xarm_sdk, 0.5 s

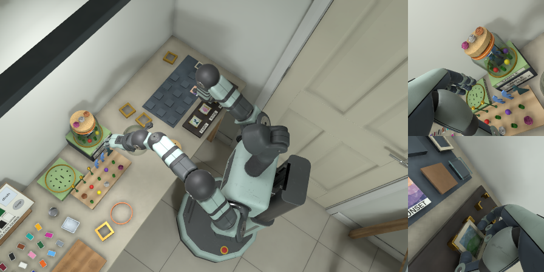R 269 -453 22, -1 0 -100, -30 -95 1, 26, tips 13 13 91, 14 66 91, 5 37 54, -8 36 48. L 561 36 267, 0 0 -100, -100 0 0, 81, tips 13 10 103, 18 -89 104, 3 -89 105, -11 -90 102. Base. Camera 278 449 1526, -1 -41 -91, -95 -28 14
right.set_servo_cartesian([268.7, -453.3, 22.2, 179.6, 0.5, -17.7])
right.set_gripper_position(275)
right.move_thumb(13.0, 12.9, 90.7)
right.move_index(13.5, 65.8, 91.5)
right.move_middle(5.2, 37.5, 54.1)
right.move_ring(-8.2, 35.6, 48.0)
left.set_servo_cartesian([561.0, 36.5, 266.7, 179.9, 0.1, -90.0])
left.set_gripper_position(850)
left.move_thumb(12.6, 10.3, 103.3)
left.move_index(17.8, -89.0, 104.3)
left.move_middle(3.4, -89.5, 105.3)
left.move_ring(-10.6, -90.1, 102.1)
base.move(0.0, 0.0, 0.0)

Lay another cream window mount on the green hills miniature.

right.set_servo_cartesian([268.5, -453.3, 22.3, 179.6, 0.5, -17.7])
right.set_gripper_position(265)
right.move_thumb(13.1, 12.9, 90.7)
right.move_middle(5.2, 37.5, 54.0)
right.move_ring(-8.2, 35.6, 47.9)
left.set_servo_cartesian([561.2, 36.6, 266.7, 179.9, 0.1, -90.0])
